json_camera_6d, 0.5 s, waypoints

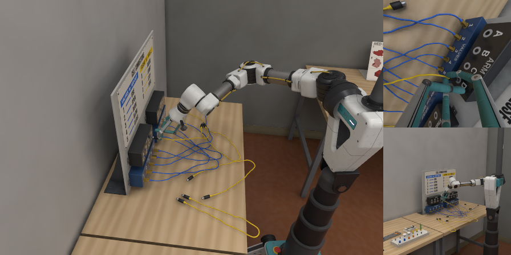R -144 48 1405, -52 63 58, -84 -50 -22, 23, tips 0 41 169, 7 0 198, -7 0 197. Base. Camera 1052, 3 -79 -61
{"arm": {"position": [-0.144, 0.048, 1.405], "rotation": [-0.152, 0.599, -0.786, -0.841, -0.496, -0.215], "gripper": 0.023, "thumb": [0.000, 0.041, 0.169], "index": [0.007, 0.000, 0.198], "middle": [-0.007, 0.000, 0.197]}, "base": [0.000, 0.000, 0.000]}

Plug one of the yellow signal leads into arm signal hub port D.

{"arm": {"position": [-0.152, 0.047, 1.406], "rotation": [-0.153, 0.598, -0.786, -0.839, -0.499, -0.216], "gripper": 0.043, "thumb": [0.000, 0.041, 0.170], "index": [-0.022, -0.002, 0.186], "middle": [0.021, -0.002, 0.186]}, "base": [0.000, 0.000, 0.000]}
